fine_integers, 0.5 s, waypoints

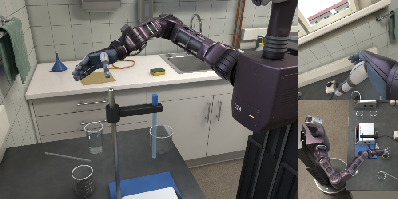R 573 -167 1286, 46 76 -46, 85 -52 -1, 81, tips 13 -10 103, 18 89 104, 3 90 105, -11 90 102, -24 88 86. Camera 678 544 1546, -34 -83 -44, -93 38 0
57322,-16695,128557,-20233,-11271,-12223,8060,1254,-1037,10328,1774,8901,10426,332,8964,10527,-1053,8992,10217,-2363,8787,8575

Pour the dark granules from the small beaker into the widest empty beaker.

61338,-17715,117082,-19328,-12787,-11085,8060,1252,-1034,10329,1776,8898,10428,330,8961,10529,-1056,8989,10218,-2364,8784,8576
